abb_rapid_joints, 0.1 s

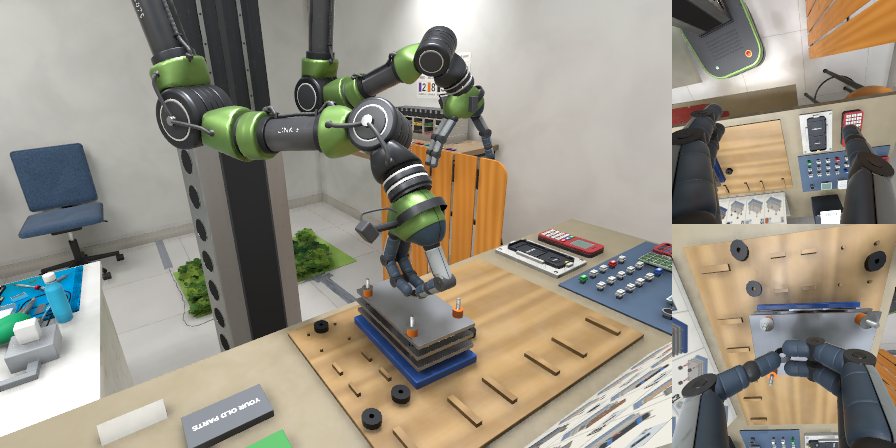R joints -21 7 86 -25 -58 -141, 560 -85 123, 3 -1 -100, -98 21 -3, 2, tips 0 -12 129, 12 7 130, -12 7 130. L joints 8 -17 127 -33 -86 -129, 371 320 221, 0 1 -100, 44 90 0, 126, tips 0 75 145, 12 -74 147, -12 -74 147. Torso joints 840. Base. Camera 857 -473 429, -71 60 -37, 66 75 -7
T_ROB_R: MoveAbsJ [-20.7,7.3,85.5,-25.2,-58.2,-140.6], vmax, fine, tool0;
T_ROB_R: g_MoveTo 1.5;
T_ROB_R: Set_thumb [0.0,-11.7,128.7];
T_ROB_R: Set_index [11.5,7.1,130.4];
T_ROB_R: Set_middle [-11.5,6.9,130.3];
T_ROB_L: MoveAbsJ [7.6,-17.0,127.2,-32.6,-85.8,-128.7], vmax, fine, tool0;
T_ROB_L: g_MoveTo 126.1;
T_ROB_L: Set_thumb [0.0,75.2,145.4];
T_ROB_L: Set_index [11.5,-74.1,146.5];
T_ROB_L: Set_middle [-11.5,-74.1,146.5];
Set_torso [840.0];
Set_base [0.0,0.0,0.0];

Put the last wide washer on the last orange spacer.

T_ROB_R: MoveAbsJ [-24.9,14.5,76.2,-28.5,-57.9,-134.8], vmax, fine, tool0;
T_ROB_R: g_MoveTo 0.0;
T_ROB_R: Set_thumb [0.0,-9.8,127.2];
T_ROB_R: Set_index [11.5,5.5,129.0];
T_ROB_R: Set_middle [-11.5,5.5,129.0];
T_ROB_L: MoveAbsJ [7.6,-17.1,127.3,-32.6,-85.8,-128.8], vmax, fine, tool0;
Set_base [0.0,-0.1,0.0];
